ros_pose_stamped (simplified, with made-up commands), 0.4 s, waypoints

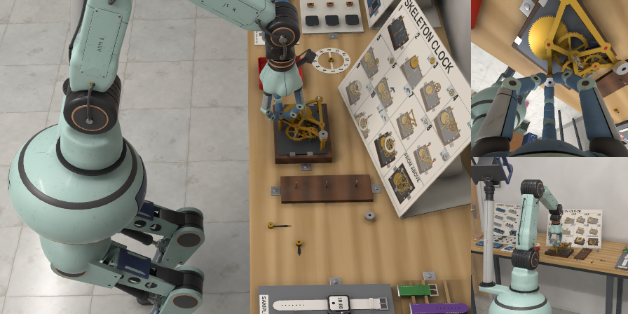R 382 -3 81, 0 0 -100, 18 -98 0, 13, tips 0 -14 146, 13 7 146, -13 7 146. Base. Camera 302 -1231 1315, -2 66 -75, 100 -2 -4
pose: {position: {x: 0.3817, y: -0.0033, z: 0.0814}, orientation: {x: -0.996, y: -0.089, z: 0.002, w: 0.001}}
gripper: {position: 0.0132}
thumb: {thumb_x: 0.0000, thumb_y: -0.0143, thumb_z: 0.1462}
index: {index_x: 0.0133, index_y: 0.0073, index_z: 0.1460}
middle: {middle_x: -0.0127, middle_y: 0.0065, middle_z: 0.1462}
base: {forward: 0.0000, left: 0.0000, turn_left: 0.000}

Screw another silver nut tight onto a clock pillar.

pose: {position: {x: 0.3824, y: -0.0040, z: 0.0817}, orientation: {x: -0.924, y: 0.382, z: 0.000, w: -0.001}}
gripper: {position: 0.0000}
thumb: {thumb_x: 0.0000, thumb_y: -0.0014, thumb_z: 0.1394}
index: {index_x: -0.0041, index_y: -0.0023, index_z: 0.1359}
middle: {middle_x: 0.0044, middle_y: -0.0025, middle_z: 0.1363}
base: {forward: 0.0001, left: 0.0001, turn_left: 0.000}
